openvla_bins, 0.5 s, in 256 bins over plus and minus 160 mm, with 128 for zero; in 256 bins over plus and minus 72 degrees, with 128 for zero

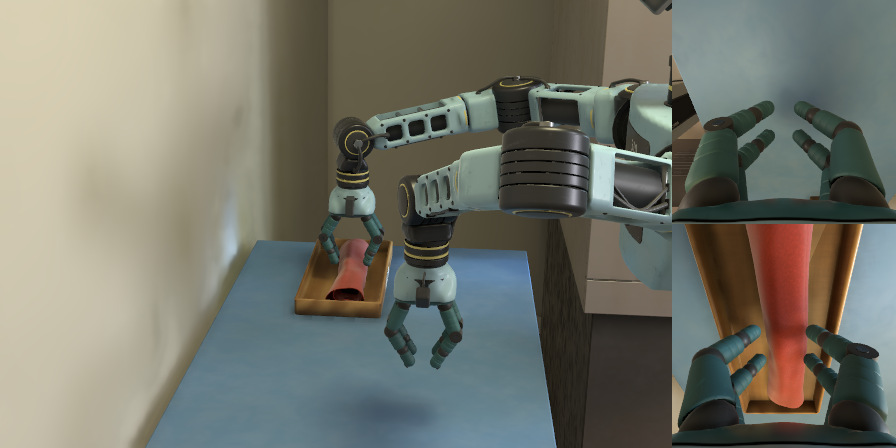R 28 56 2067, -1 95 31, 99 5 -10, 46, tips 19 -32 131, 19 30 131, -19 31 131, -19 -29 131. L 120 176 1540, 0 95 31, -99 -4 12, 20, tips 18 18 131, 19 -18 131, -19 -18 131, -19 18 131. Base. Camera 754, 0 -95 -31

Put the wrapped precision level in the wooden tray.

139 66 107 128 128 128 124 128 129 128 128 128 128 128 127 128 128 128 128 128 128 128 128 128 128 45 128 128 128 128 128 128 128 128 128 128 128 128 128 128 128
